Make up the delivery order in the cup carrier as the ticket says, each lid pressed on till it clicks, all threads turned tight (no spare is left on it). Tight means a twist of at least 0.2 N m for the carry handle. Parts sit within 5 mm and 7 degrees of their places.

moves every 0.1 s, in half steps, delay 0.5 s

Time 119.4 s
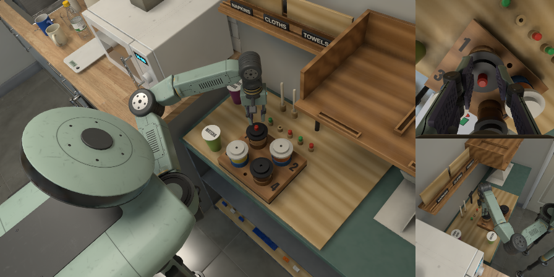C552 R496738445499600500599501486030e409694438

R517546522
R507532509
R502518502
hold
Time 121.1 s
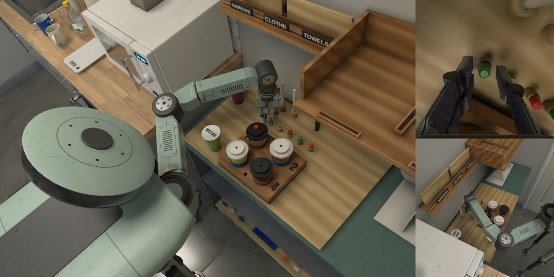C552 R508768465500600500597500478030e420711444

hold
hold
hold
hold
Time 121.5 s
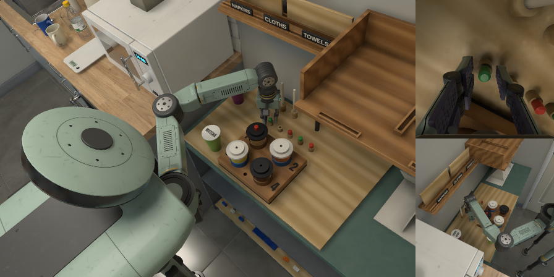C552 R508769465500600500597500477028e420711444

R500500500500500500497
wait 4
R500486500500500500493
R500470498500500500493
R503456490500500500493
R507452477
R515444454
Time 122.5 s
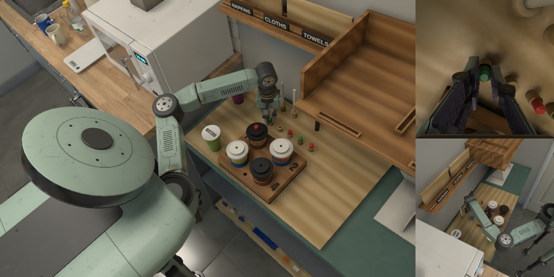C552 R508769465500600500597500477014e420711444

R519442433500502500500
R521440421
R519442415498502500500
R514442412498504500500
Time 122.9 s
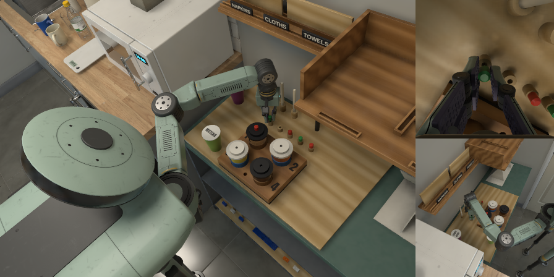C552 R508764464500600500597500477014e420709443

R508448411498506500500
R504450407498506500500
R501452405498506500500
R498460414498506500500
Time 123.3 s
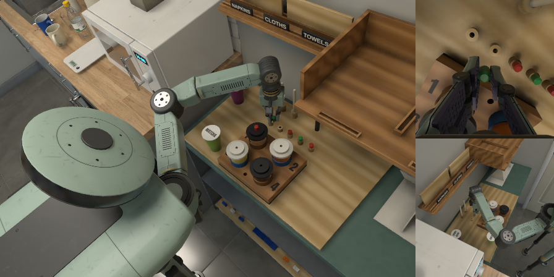C552 R512752452501600501597500476014e422702442

R497470424498506502500
R498488444
R498504466498502500500
R500514484
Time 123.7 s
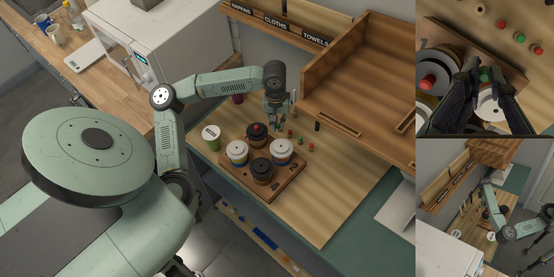C552 R514741433501600501596499473014e425695441

R500516496
R500512500
hold
hold
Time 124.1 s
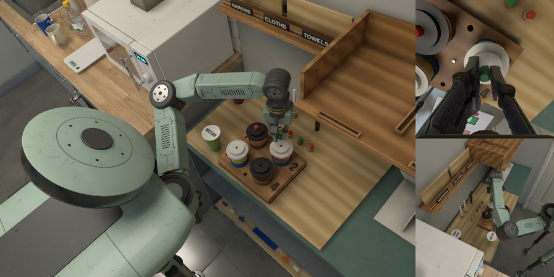C552 R513734418500600501595500469014e427690439

hold
R502508500
R502514502
R502520502
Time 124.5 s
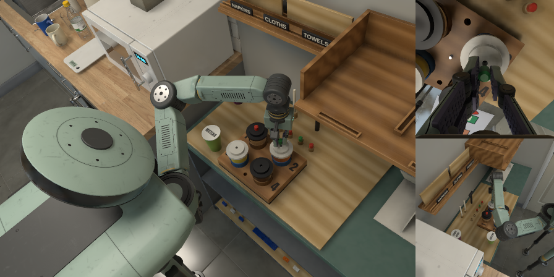C552 R513737415500600500595500469014e427691440

R500520500
R500520500e498502500
R500516500
R500510500
hold
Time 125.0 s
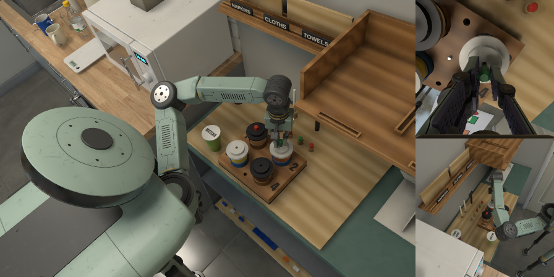C552 R513739416500600500595500469014e427692440

hold
R500502500500500500516
hold
hold
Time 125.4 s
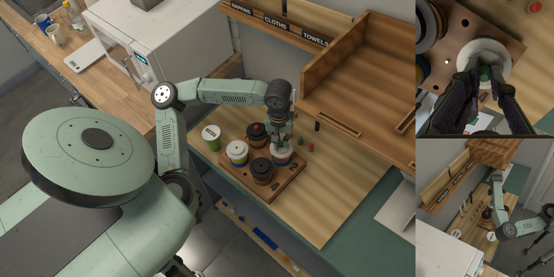C552 R513743416500600500595500469014e427693440

hold
hold
hold
R498490500
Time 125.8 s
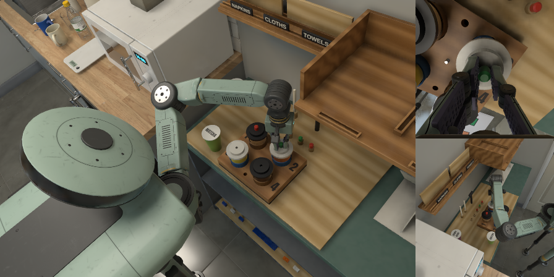C552 R513743416500600500595500469017e427693440

R498468500
R501460510500498500500
R507472523500492500500
R511496543500484502500
